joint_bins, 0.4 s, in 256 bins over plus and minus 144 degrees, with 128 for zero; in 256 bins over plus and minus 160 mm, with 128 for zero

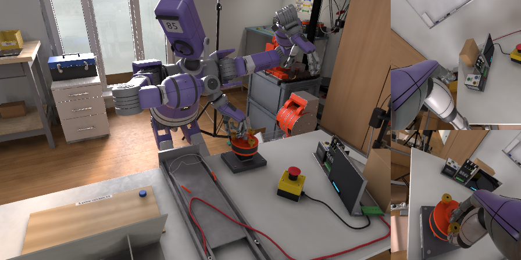R joints 135 32 -90 127 73 -64 51, 423 45 134, -1 0 -100, 64 77 -1, 18, tips 15 30 124, 24 62 126, 6 64 125, -10 40 62. L joints 153 82 -63 119 89 -115 51, 379 372 335, 0 0 -100, -94 -34 0, 96, tips 15 12 123, 21 -106 124, 4 -106 125, -13 -107 122. Torso joints 296. Base. Camera 1212 -469 688, -79 35 -50, 41 91 -1

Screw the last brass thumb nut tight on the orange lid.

132 113 127 126 127 100 176 9 128 128 128 128 128 128 128 128 128 128 129 125 128 128 128 128 128 128 128 255 128 128 128 128 128 128 128 128 128 128 128 128 127 128 128 128
